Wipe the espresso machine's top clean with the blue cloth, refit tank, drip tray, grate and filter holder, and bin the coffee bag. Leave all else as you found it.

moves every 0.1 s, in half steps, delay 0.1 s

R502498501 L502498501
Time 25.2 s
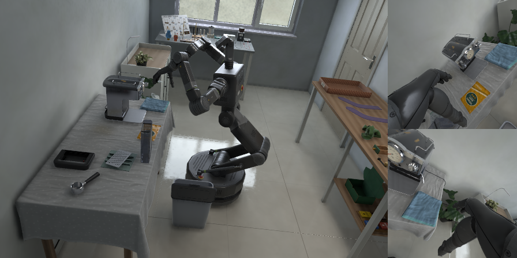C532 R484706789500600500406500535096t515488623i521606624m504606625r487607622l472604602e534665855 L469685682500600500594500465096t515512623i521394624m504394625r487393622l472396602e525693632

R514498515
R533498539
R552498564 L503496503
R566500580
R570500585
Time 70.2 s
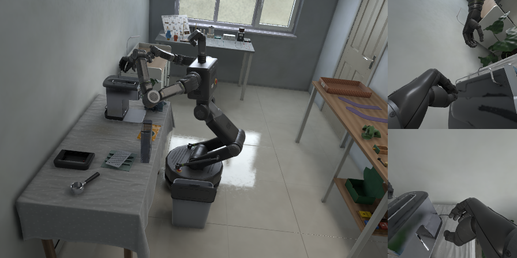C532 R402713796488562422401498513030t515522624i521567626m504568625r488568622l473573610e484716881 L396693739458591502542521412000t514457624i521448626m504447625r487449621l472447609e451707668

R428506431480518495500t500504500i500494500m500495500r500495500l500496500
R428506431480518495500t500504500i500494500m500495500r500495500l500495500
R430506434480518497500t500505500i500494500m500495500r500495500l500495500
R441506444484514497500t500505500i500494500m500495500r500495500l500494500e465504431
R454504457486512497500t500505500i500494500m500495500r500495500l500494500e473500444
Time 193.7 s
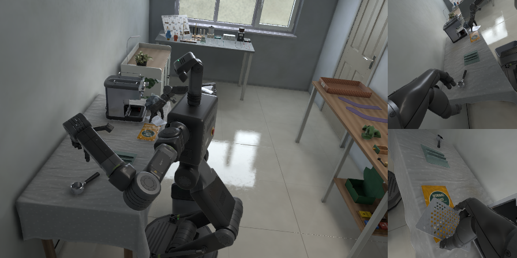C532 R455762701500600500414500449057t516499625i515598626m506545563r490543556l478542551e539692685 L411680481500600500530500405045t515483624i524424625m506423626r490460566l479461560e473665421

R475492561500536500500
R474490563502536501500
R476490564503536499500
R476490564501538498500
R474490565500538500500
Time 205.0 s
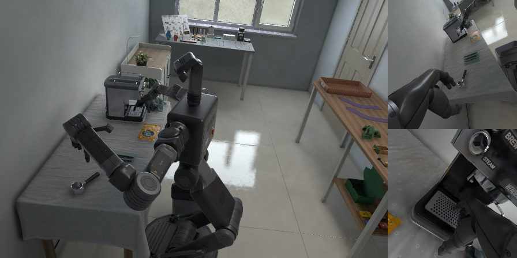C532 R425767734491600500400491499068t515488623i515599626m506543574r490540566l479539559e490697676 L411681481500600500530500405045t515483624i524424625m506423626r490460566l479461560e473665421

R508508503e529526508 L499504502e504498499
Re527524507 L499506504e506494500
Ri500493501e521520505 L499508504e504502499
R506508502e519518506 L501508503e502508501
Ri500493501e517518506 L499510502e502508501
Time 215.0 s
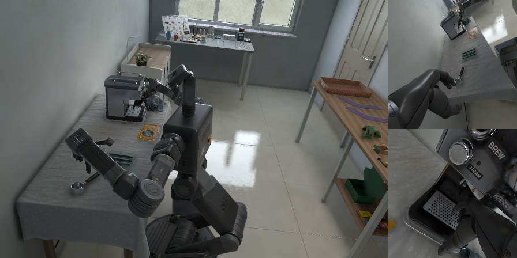C532 R426763736494600500400494499068t515488623i515598626m506543574r490540566l479539559e509712685 L410695482500600500530500405045t515483624i524424625m506423626r490460566l479461560e477673421

R587464486500496500500i500505498
R585456468500492500500
R578448453498488499500e611424509
R568442443499484497500e595390505
R560440436499482497500e572348499 L498500499e500500500
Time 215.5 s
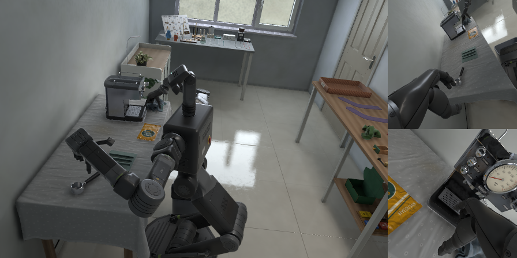C532 R449752729495600501400495492069t515488623i515601625m506543574r490540566l479539559e538696688 L411695482500600500530500405045t515483624i524424625m506423626r490460566l479461560e477673421

R555440432499480497500e549328485
R561438434499482497500e539348471
R561436432499484497500e546392463
R556432430498482499500e558434461
R548432428498480499500e558460461
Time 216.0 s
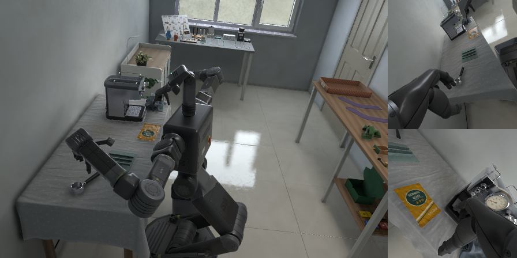C532 R465736711497600500403498476069t515488623i515601625m506543574r490540566l479539559e552661680 L411695481500600500530500405045t515483624i524424625m506423626r490460566l479461560e477673421

R538430426499480497500e552462461
R526428424499478497500e543474466
R515422420501478498500e538482471
R502424420501478498500e525484477
R494422420501478498500e513480481
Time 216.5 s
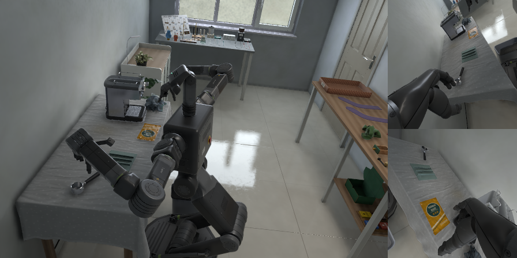C532 R473719692498600500409499459069t515488623i515601625m506543574r490540566l479539559e562655673 L411695481500600500530500405045t515483624i524424625m506423626r490460566l479461560e477673421

R487426421499478497500e502482488
R484428423499478497500e497494497
R486438436499482497500e497512508
R491452452501486498500e496514511
R495474473
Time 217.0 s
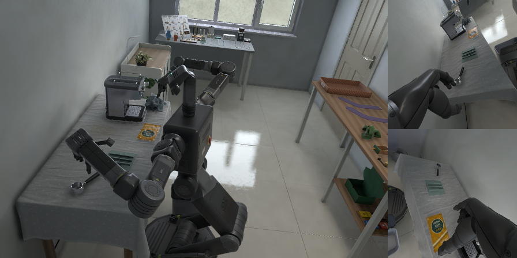C532 R471698670501600501419501441069t515488623i515601625m506543574r490540566l479539559e563653671 L411695481500600500530500405045t515483624i524424625m506423626r490460566l479461560e477673421

R496490492
hold
R497500501
hold
R497500501 B499500498
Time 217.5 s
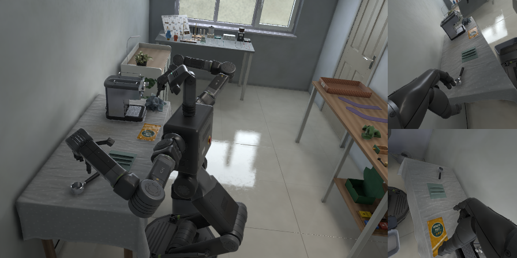C532 R471696668501600501420502440069t515488623i515601625m506543574r490540566l479539559e563653671 L411695481500600500530500405045t515483624i524424625m506423626r490460566l479461560e477673421

B497499491
B493499480
B488498468
B483498457
B479498448
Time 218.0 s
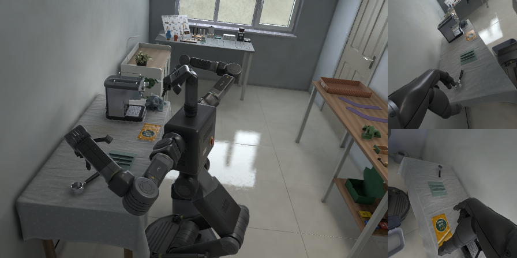C532 R486696671501600501415502448069t515488623i515601625m506543574r490540566l479539559e578653665 L409695490500600500521500402045t515483624i524424625m506423626r490460566l479461560e470673424

B476497440
B474497432
B473497427
B472497425
B470497423
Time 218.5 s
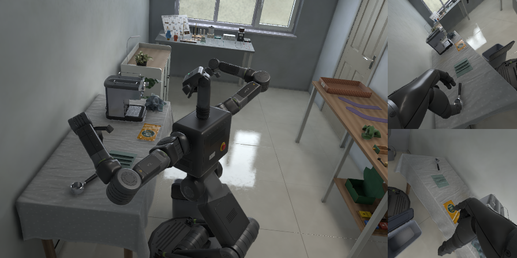C532 R532696670501600501404501471069t515488623i515601625m506543574r490540566l479539559e619653641 L411695515500600500495500400045t515483624i524424625m506423626r490460566l479461560e452673436

B470498424
B472498426
B474497432
B476497438
B479498446
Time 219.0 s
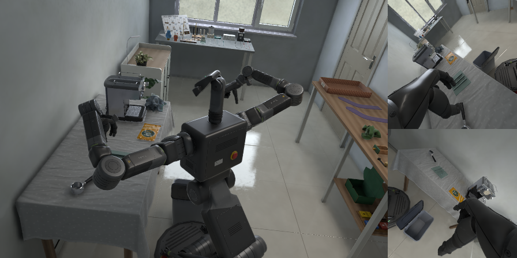C532 R577696656501600501400501498069t515488623i515601625m506543574r490540566l479539559e653653605 L419695539500600500469500405045t515483624i524424625m506423626r490460566l479461560e437673452

B483498455
B488498467
B492499478
B496499489
B500498491
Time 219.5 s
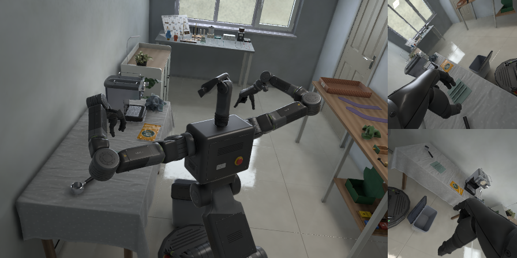C532 R594696647501600500400501509069t515488623i515601625m506543574r490540566l479539559e664653588 L424695549500600500458500409045t515483624i524424625m506423626r490460566l479461560e432673461

B505494480
B509489462
B512484447
B513481439
B513480438
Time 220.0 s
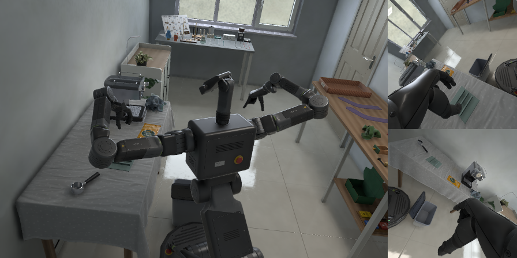C532 R614696646502600500403502524069t515488623i515601625m506543574r490540566l479539559e675653577 L431696575500600500444500417045t515483624i524424625m506423626r490460566l479461560e426673486

B512482442
B511485451
B508490466
B503495484
hold
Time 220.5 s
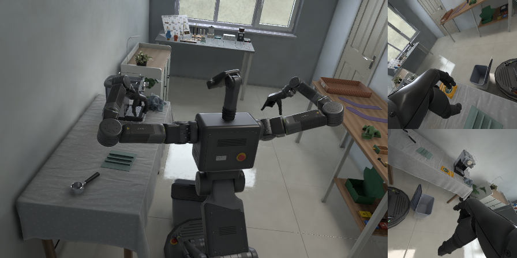C532 R636697642501600500408501539069t515488623i515601625m506543574r490540566l479539559e684653563 L444695601500600500432499427045t515483624i524424625m506423626r490460566l479461560e424673513

hold
hold
hold
hold
hold
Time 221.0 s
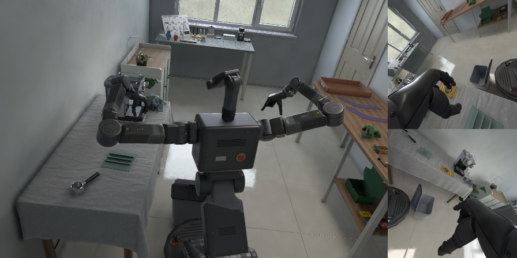C532 R635696641502600500408502539069t515488623i515601625m506543574r490540566l479539559e684653563 L443695599500600500432500426045t515483624i524424625m506423626r490460566l479461560e424673512

hold
hold
hold
hold
L481520487496510501500t500496500i500503500m500503499
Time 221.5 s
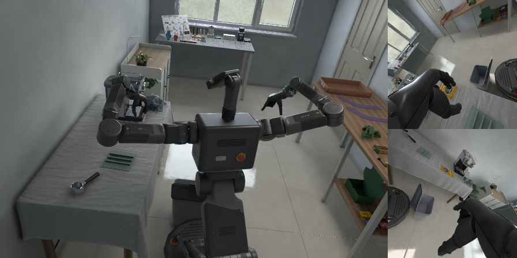C532 R635696641502600500408502539069t515488623i515601625m506543574r490540566l479539559e684653563 L443695599500600500432500426045t515483624i524424625m506423626r490460566l479461560e424673512

L464542471490522503500t500494500i500502500
L449558457486530504500t500498500m500502500
L445564451484534503500t500496500i500502500m500502500
L445564451484534505500t501489498i499506499m500506499r500500497l500500498
L446562454485534506500t500498500i500501500m500501500r499500500l501500500
